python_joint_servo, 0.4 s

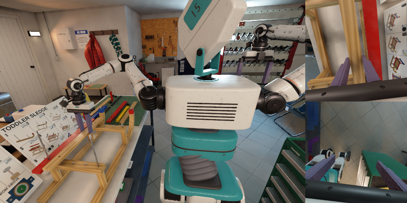R joints -2 131 33 110 -41 97 -143, 320 -300 366, 0 0 -100, 0 -100 0, 128. L joints 119 30 80 114 -112 -74 36, 40 602 166, -4 0 -100, 1 100 0, 37. Torso joints 387. Base. Camera -530 129 602, 90 15 -40, 15 -99 -4
right.servo_j([-0.040, 2.289, 0.574, 1.926, -0.719, 1.694, -2.497])
right.gripper.move(0.128)
left.servo_j([2.076, 0.524, 1.389, 1.988, -1.962, -1.296, 0.630])
left.gripper.move(0.037)
torso.move(0.387)
base.move(0.000, 0.000, 0.000)

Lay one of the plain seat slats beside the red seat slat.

right.servo_j([-0.040, 2.287, 0.573, 1.928, -0.720, 1.692, -2.496])
left.servo_j([2.081, 0.526, 1.403, 1.994, -1.960, -1.276, 0.629])
left.gripper.move(0.027)
torso.move(0.388)
